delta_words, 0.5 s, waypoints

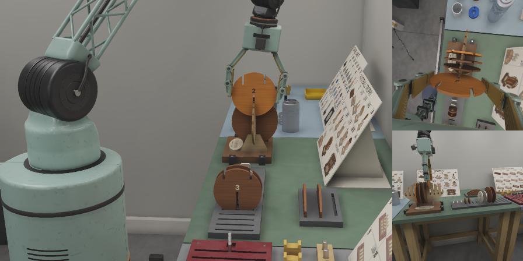R 176 502 1994, -14 99 1, 98 14 -14, 147. Base. Camera 700, -1 29 96, 100 3 0

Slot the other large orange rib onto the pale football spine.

R down 74 tipaway 0 close 9 B500500500
